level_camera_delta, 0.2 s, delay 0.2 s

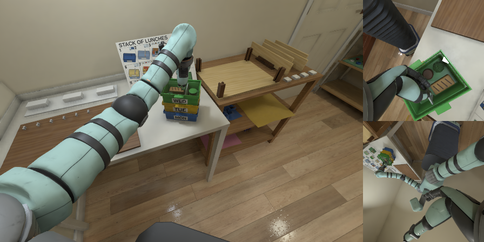R 457 -60 -126, -69 -41 59, -59 80 -13, 81, tips 13 -10 103, 18 89 104, 3 90 105. L -14 374 560, -3 71 70, -3 -70 71, 5, tips 12 -31 104, 20 -48 105, 6 -50 106. Base. Head 16 42. Camera 569, -3 75 66, 100 4 0

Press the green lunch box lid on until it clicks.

R500500497500500500500 L500443499501500500499i500500501m500502499 B500500500
